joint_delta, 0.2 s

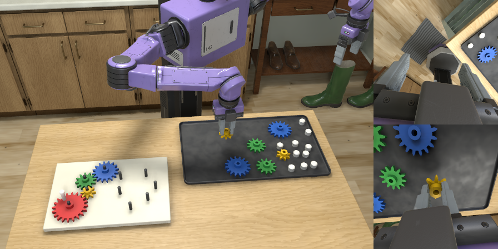R joints 114 67 68 120 -50 -103 116, 437 -262 967, 1 0 -100, -54 -84 -1, 23. L joints 147 20 30 79 -3 -96 53, 556 212 1124, 0 0 -100, 0 -100 0, 94. Torso joints 732. Base. Camera 1094 -1007 1912, -55 48 -68, 66 75 -1

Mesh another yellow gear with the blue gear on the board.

R548614488514542410434478 L500499500499500500500500 B500500500
